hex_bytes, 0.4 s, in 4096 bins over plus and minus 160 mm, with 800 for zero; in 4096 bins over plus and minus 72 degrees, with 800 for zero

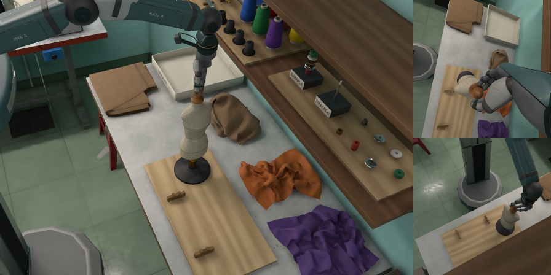R 31 892 1039, -8 80 -60, 11 60 79, 36, tips 15 22 124, 23 72 125, 6 72 125. Camera 1317, 5 73 68, 100 -7 0

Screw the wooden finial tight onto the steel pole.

82F7F18027FF4C33BAA09800800800800800800800800800
